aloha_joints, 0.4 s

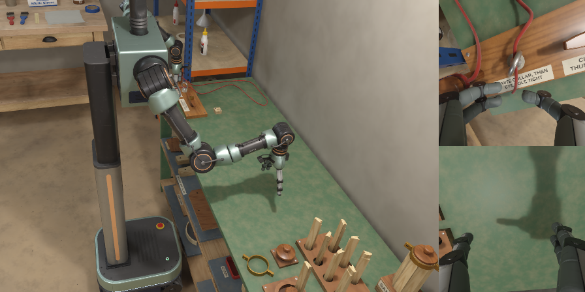R joints 25 20 86 19 -111 -92, 528 -365 142, 0 0 -100, 0 100 0, 126, tips 0 -75 146, 12 74 147, -12 74 147. L joints -45 88 97 71 -43 88, 323 573 65, 7 10 -99, -32 -94 -12, 28, tips 0 23 129, 12 -22 130, -12 -22 130. Torso joints 884. Base. Camera -105 -1415 1246, 27 73 -62, 96 -28 9
[-0.791, 1.535, 1.694, 1.248, -0.749, 1.531, 0.22, 0.000, 0.023, 0.129, 0.012, -0.022, 0.130, -0.012, -0.022, 0.130, 0.430, 0.350, 1.497, 0.340, -1.932, -1.598, 1.00, 0.000, -0.075, 0.146, 0.012, 0.074, 0.147, -0.012, 0.074, 0.147, 0.884, 0.000, 0.000, 0.000]

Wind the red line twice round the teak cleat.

[-0.841, 1.573, 1.693, 1.275, -0.670, 1.539, 0.19, 0.000, 0.022, 0.129, 0.012, -0.020, 0.130, -0.012, -0.021, 0.130, 0.429, 0.351, 1.501, 0.342, -1.934, -1.596, 1.00, 0.000, -0.075, 0.146, 0.012, 0.074, 0.147, -0.012, 0.074, 0.147, 0.883, 0.000, 0.000, 0.000]
